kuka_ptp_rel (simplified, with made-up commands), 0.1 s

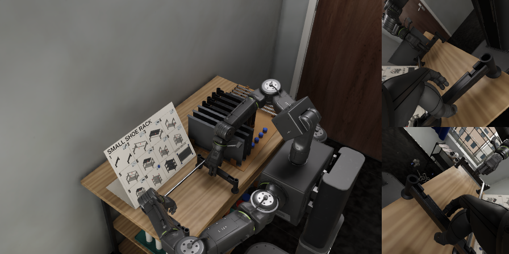R joints 99 34 -108 116 96 -50 -15, 401 -24 60, 3 -20 -98, -5 98 -20, 44, tips 11 11 104, 18 67 106, 3 68 105, -8 34 55, -18 33 50. L joints 95 79 -103 107 118 -67 -76, 423 314 72, 9 8 -99, 8 99 9, 42, tips 13 -12 104, 20 -66 105, 6 -67 105, -8 -34 56, -18 -33 51. Torso joints 638. Base. Camera -214 1020 1407, 44 -60 -67, -81 -59 0

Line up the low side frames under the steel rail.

R: GRIP(43.5)
L: PTP_REL {A1 0.04, A2 -0.03, A3 -0.30, A4 -0.02, A5 0.05, A6 0.17, A7 -0.10}
L: GRIP(42.2)
